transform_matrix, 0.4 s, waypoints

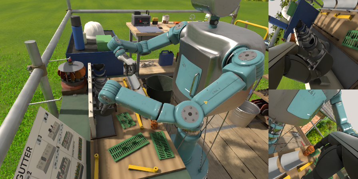R 397 -174 973, -12 22 -97, -47 84 25, 64, tips 15 -7 124, 15 100 125, 6 44 74. L 603 61 932, 28 -5 -96, 4 100 -4, 0, tips 15 -41 124, 23 -55 125, 6 -54 125. Base. Camera 615 650 1456, -23 -79 -57, -97 25 4
right matrix: -0.873 -0.472 -0.125 0.397 -0.488 0.844 0.221 -0.174 0.001 0.254 -0.967 0.973; gripper: 0.064; thumb: 0.015 -0.007 0.124; index: 0.015 0.100 0.125; middle: 0.006 0.044 0.074
left matrix: -0.960 0.039 0.277 0.603 0.026 0.998 -0.051 0.061 -0.278 -0.042 -0.960 0.932; gripper: 0.000; thumb: 0.015 -0.041 0.124; index: 0.023 -0.055 0.125; middle: 0.006 -0.054 0.125
base: 0.000 0.000 0.000

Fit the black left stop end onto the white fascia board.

right matrix: -0.873 -0.472 -0.125 0.397 -0.488 0.844 0.221 -0.174 0.001 0.253 -0.967 0.973
left matrix: -0.960 0.038 0.277 0.603 0.025 0.998 -0.050 0.061 -0.278 -0.041 -0.960 0.921; thumb: 0.017 -0.056 0.118; index: 0.022 -0.048 0.122; middle: 0.005 -0.047 0.121
